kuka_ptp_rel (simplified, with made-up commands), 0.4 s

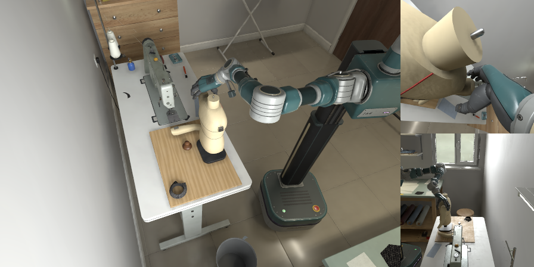R joints 116 61 80 114 -51 -60 -114, -163 -633 284, -35 -3 -94, 6 -100 1, 84, tips 16 3 125, 22 103 125, 4 101 125, -12 101 122, -28 100 105. Torso joints 756. Base. Camera 729 -730 1102, -63 5 -78, 7 100 1

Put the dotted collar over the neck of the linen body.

PTP_REL {A1 -0.01, A2 -0.03, A3 -0.06, A4 -0.04, A5 -0.08, A6 0.00, A7 0.10}
GRIP(80.5)
SET_index({index_x -0.8, index_y -4.9, index_z 0.5})
SET_middle({middle_x 0.0, middle_y -6.4, middle_z 0.7})
SET_ring({ring_x 0.0, ring_y -4.7, ring_z -0.1})
SET_little({little_x -0.2, little_y -4.6, little_z 1.6})
